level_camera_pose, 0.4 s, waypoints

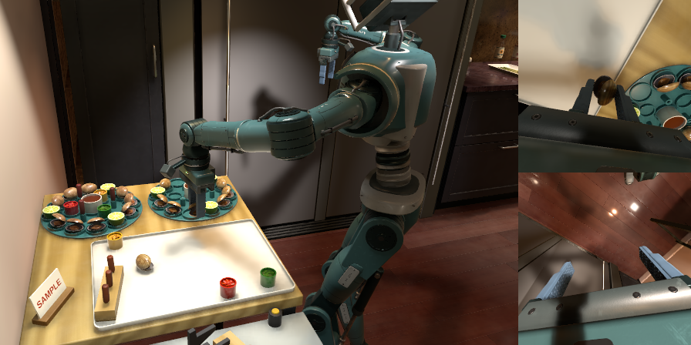R 287 413 1800, 0 100 0, -41 0 -91, 110. L -134 586 1016, 0 100 -1, -52 1 85, 35. Base. Camera 671, 2 42 91, 100 -4 0
R572603700500600500459500409110 L466647504500600499448501585035 B500500500

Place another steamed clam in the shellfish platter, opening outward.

L462648521500600499475501597032
